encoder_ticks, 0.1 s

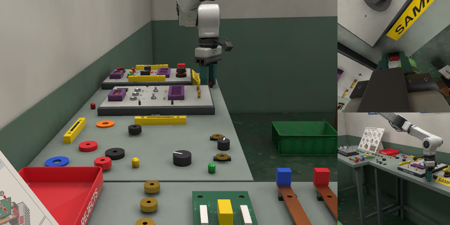R joints 16 56 98 71 -59 -73 -52, 560 -425 20, 0 0 -100, -67 -74 0, 36. Torso joints 567. Base. Camera 734 823 310, -3 -95 -30, -100 3 -3
2228,2689,3164,2857,1372,1216,1457,36,567,0,0,2048

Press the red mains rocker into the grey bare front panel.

2228,2688,3164,2856,1372,1216,1455,0,567,0,0,2048
